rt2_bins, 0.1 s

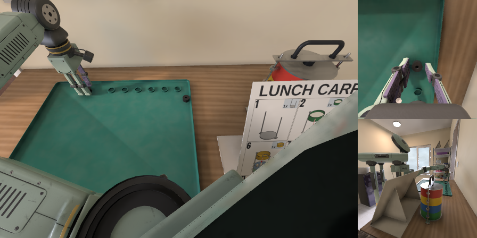R 778 19 29, 0 0 -100, 84 -54 0, 38. Base. Head -33 55. Camera 217 -39 438, 48 -31 -82, -54 -84 0

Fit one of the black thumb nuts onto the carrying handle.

0 128 128 128 128 128 128 174 128 128 128 128 128
